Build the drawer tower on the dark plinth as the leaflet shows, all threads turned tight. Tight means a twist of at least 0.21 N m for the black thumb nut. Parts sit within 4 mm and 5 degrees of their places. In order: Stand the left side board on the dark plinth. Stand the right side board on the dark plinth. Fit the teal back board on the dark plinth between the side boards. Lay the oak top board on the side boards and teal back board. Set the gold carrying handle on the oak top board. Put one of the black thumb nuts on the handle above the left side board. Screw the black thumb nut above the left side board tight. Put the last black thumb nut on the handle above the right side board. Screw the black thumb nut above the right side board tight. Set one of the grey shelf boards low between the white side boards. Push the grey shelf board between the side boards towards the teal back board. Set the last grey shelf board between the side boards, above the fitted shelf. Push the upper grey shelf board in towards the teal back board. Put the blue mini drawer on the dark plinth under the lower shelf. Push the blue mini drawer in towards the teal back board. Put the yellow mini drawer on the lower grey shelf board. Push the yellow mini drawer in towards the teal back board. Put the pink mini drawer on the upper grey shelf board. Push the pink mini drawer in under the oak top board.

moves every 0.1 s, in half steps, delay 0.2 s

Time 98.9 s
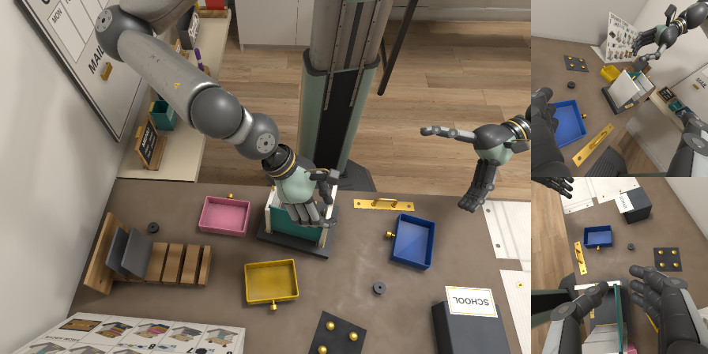C559 R524655324555582482467501406030t500475645i523523647m500523647r477523646e430597388 L591658348413534464451452573126t500594632i523407634m500407634r477407634e694597430

R465504501502506501500
R438512499505512504500
R418516500507516505500
R409516503509518506500
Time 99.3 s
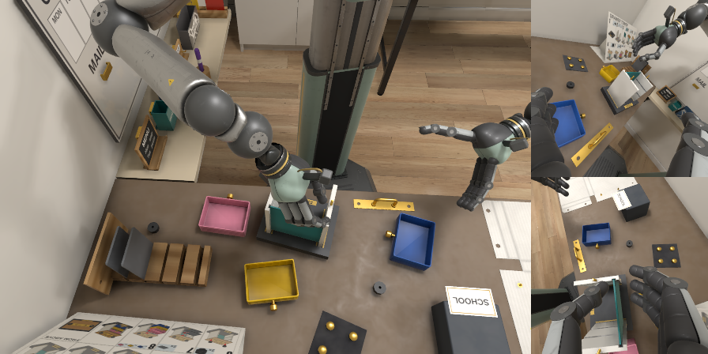C559 R516656324553583481463502407030t500475645i523523647m500523647r477523646e427593391 L590658348413534465451452573126t500594632i523407634m500407634r477407634e694597430

R399516505508522507500
R398516507508524507500e468422526
R406512508508522507500e480456533
R413510509506522507500e491490544
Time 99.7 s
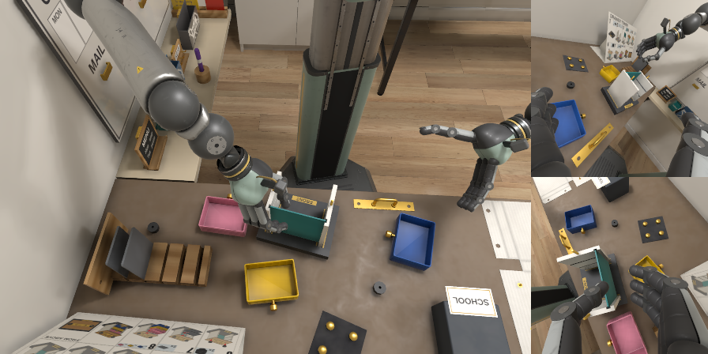C559 R495660324546586479449506414030t500475645i523523647m500523647r477523646e419577397 L590658348413534465451452573126t500594632i523407634m500407634r477407634e694597430

R411512512506524507500e497508552
R404512514507528509500
R399510516507530509500
R399510516507530509500
